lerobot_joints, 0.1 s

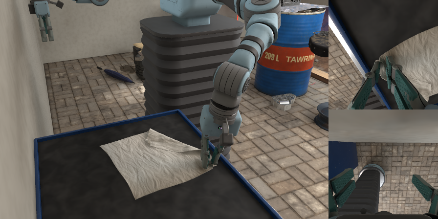R joints 70 0 45 0 -115 0, 552 -214 1126, 0 0 -100, 0 -100 0, 120. L joints -20 79 60 102 -71 -146, 232 599 981, 6 -18 -98, 94 -32 11, 14. Torso joints 488. Camera 563 1139 1456, -32 -82 -47, -93 37 -2
{"right_j1.pos": 69.8, "right_j2.pos": 0.0, "right_j3.pos": 45.2, "right_j4.pos": 0.0, "right_j5.pos": -115.0, "right_j6.pos": 0.0, "right_grip.pos": 100, "left_j1.pos": -19.7, "left_j2.pos": 79.3, "left_j3.pos": 59.7, "left_j4.pos": 102.2, "left_j5.pos": -70.8, "left_j6.pos": -145.8, "left_grip.pos": 12, "t1.pos": 488.2}

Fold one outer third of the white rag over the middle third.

{"right_j1.pos": 70.3, "right_j2.pos": -0.3, "right_j3.pos": 44.0, "right_j4.pos": -0.2, "right_j5.pos": -114.4, "right_j6.pos": 0.1, "right_grip.pos": 100, "left_j1.pos": -15.8, "left_j2.pos": 76.8, "left_j3.pos": 58.2, "left_j4.pos": 98.7, "left_j5.pos": -72.9, "left_j6.pos": -146.3, "left_grip.pos": 6, "t1.pos": 487.9}
